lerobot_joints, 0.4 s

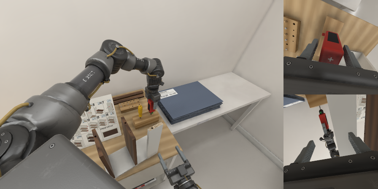R joints 19 24 -83 105 28 -4 23, 402 64 164, 59 81 0, -81 59 1, 90. L joints 95 22 -126 68 -59 17 -70, 629 288 185, 1 0 -100, -47 -88 0, 66. Torso joints 931. Base. Head 32 42. Camera 121 45 773, 63 40 -67, 54 -84 0
{"right_j1.pos": 18.6, "right_j2.pos": 24.4, "right_j3.pos": -83.5, "right_j4.pos": 104.6, "right_j5.pos": 27.8, "right_j6.pos": -3.6, "right_j7.pos": 22.7, "right_grip.pos": 82, "left_j1.pos": 95.3, "left_j2.pos": 22.4, "left_j3.pos": -126.2, "left_j4.pos": 67.9, "left_j5.pos": -59.1, "left_j6.pos": 16.6, "left_j7.pos": -69.6, "left_grip.pos": 60, "t1.pos": 930.6, "forward.pos": 0.0, "left.pos": 0.0, "turn_left.pos": 0.0, "pan.pos": 32.5, "tilt.pos": 41.9}

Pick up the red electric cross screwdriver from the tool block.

{"right_j1.pos": 18.6, "right_j2.pos": 24.5, "right_j3.pos": -83.5, "right_j4.pos": 104.5, "right_j5.pos": 27.7, "right_j6.pos": -3.6, "right_j7.pos": 22.8, "right_grip.pos": 82, "left_j1.pos": 92.1, "left_j2.pos": 21.5, "left_j3.pos": -126.6, "left_j4.pos": 65.2, "left_j5.pos": -56.9, "left_j6.pos": 15.6, "left_j7.pos": -70.3, "left_grip.pos": 60, "t1.pos": 930.7, "forward.pos": 0.0, "left.pos": 0.0, "turn_left.pos": 0.0, "pan.pos": 32.5, "tilt.pos": 41.9}
